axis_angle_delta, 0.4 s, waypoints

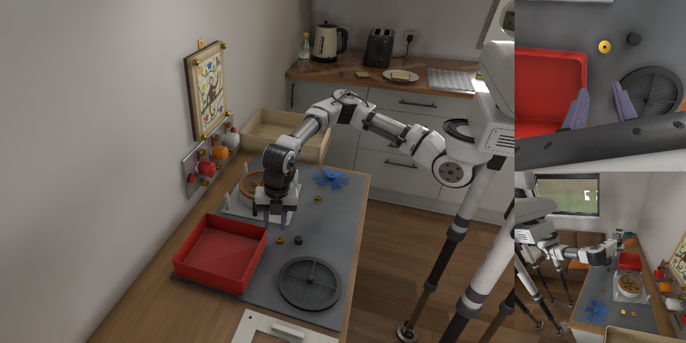R 686 237 127, 1 0 -100, -95 -31 -1, 34. Base. Camera 487 916 798, 29 -77 -57, -94 -34 0

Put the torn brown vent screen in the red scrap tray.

position: 5.1 -10.4 0.0; rotation: 0.00 0.00 -1.00 27.2
base: 0.0 0.0 0.0
